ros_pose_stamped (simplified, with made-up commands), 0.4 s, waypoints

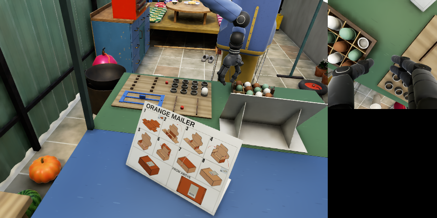R 685 19 952, 0 1 -100, 72 -70 -1, 44, tips 0 -34 177, 15 33 178, -15 32 178. Base. Camera 1977 146 1604, -75 -32 -59, -42 91 3
pose: {position: {x: 0.6849, y: 0.0195, z: 0.9519}, orientation: {x: -0.921, y: -0.390, z: -0.003, w: 0.005}}
gripper: {position: 0.0441}
thumb: {thumb_x: 0.0000, thumb_y: -0.0341, thumb_z: 0.1770}
index: {index_x: 0.0152, index_y: 0.0328, index_z: 0.1781}
middle: {middle_x: -0.0152, middle_y: 0.0322, middle_z: 0.1780}
base: {forward: 0.0000, left: 0.0000, turn_left: 0.000}

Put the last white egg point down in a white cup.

pose: {position: {x: 0.7182, y: -0.0967, z: 0.9380}, orientation: {x: -0.940, y: -0.341, z: -0.003, w: 0.005}}
gripper: {position: 0.0445}
thumb: {thumb_x: 0.0000, thumb_y: -0.0342, thumb_z: 0.1769}
index: {index_x: 0.0152, index_y: 0.0338, index_z: 0.1780}
middle: {middle_x: -0.0152, middle_y: 0.0332, middle_z: 0.1780}
